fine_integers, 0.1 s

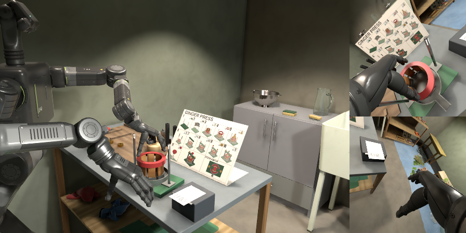R 401 -404 990, 0 0 -100, 99 -17 0, 96, tips 15 -12 123, 21 106 124, 4 106 125, -13 107 122, -28 104 102. L 486 22 943, 4 -7 -100, -93 -36 -1, 96, tips 17 14 123, 24 -106 124, 6 -107 125, -11 -40 73, -22 -39 72. Base. Camera 435 -1117 1434, 13 95 -28, 99 -13 1
40139,-40449,98971,-24002,-20211,5,9600,1497,-1204,12307,2110,10565,12424,396,10633,12532,-1253,10669,12163,-2814,10436,10223,48572,2162,94349,25598,-17493,1157,9600,1700,1371,12254,2364,-10636,12407,637,-10733,12502,-1083,-4039,7263,-2187,-3891,7175,0,0,0

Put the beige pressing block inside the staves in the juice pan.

40145,-40447,98969,-24012,-20219,7,9600,1492,-1200,12307,2112,10562,12425,393,10631,12533,-1256,10666,12164,-2816,10434,10224,48573,2164,94348,25593,-17497,1154,9600,1554,1222,12320,2377,-10658,12423,647,-10646,12541,-984,-4018,6955,-2131,-3830,6220,4,-13,-1
